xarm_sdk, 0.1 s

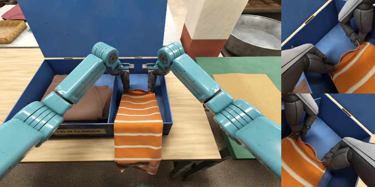R 563 -51 46, -36 10 -93, 93 15 -34, 0, tips 15 45 124, 22 51 126, 5 52 126. L 563 68 47, -35 -11 -93, -93 14 34, 0, tips 17 -41 126, 22 -53 126, 4 -48 126. Base. Head 0 52. Camera 146 0 547, 61 0 -79, 0 -100 0
right.set_servo_cartesian([562.8, -50.6, 45.5, -159.8, -8.6, 96.1])
right.set_gripper_position(0)
right.move_thumb(14.9, 44.7, 124.1)
right.move_index(22.0, 51.2, 125.9)
right.move_middle(5.0, 51.9, 125.8)
left.set_servo_cartesian([562.5, 68.5, 46.7, 159.9, -8.6, -95.4])
left.set_gripper_position(0)
left.move_thumb(16.7, -40.9, 126.0)
left.move_index(22.3, -52.7, 126.4)
left.move_middle(4.4, -47.9, 126.0)
base.move(0.0, 0.0, 0.0)
head.move(0.0, 52.1)

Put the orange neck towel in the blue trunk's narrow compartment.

right.set_servo_cartesian([570.7, -50.6, 42.5, -159.3, -8.7, 96.0])
right.move_thumb(21.1, 85.1, 98.8)
right.move_index(17.8, 20.8, 108.5)
right.move_middle(4.9, 36.9, 116.9)
left.set_servo_cartesian([570.4, 68.6, 43.7, 159.4, -8.2, -95.3])
left.move_thumb(20.9, -88.7, 99.2)
left.move_index(17.1, -21.1, 108.9)
left.move_middle(5.2, -32.2, 116.0)
base.move(-0.2, 0.0, 0.0)
